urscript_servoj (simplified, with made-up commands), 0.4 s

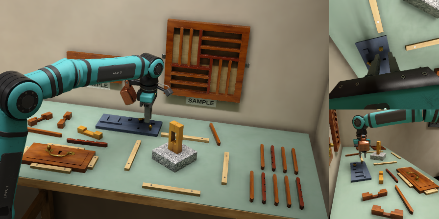R joints 52 12 88 0 80 -122, 503 -568 934, 0 0 -100, -94 34 0, 23. Camera -1019 -355 1777, 87 -16 -46, -16 -99 5
servoj([0.9099, 0.2108, 1.5342, 0.0011, 1.3941, -2.1358])
rq_move(201)

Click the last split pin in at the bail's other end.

servoj([0.9143, 0.2332, 1.5272, -0.0030, 1.3745, -2.1440])
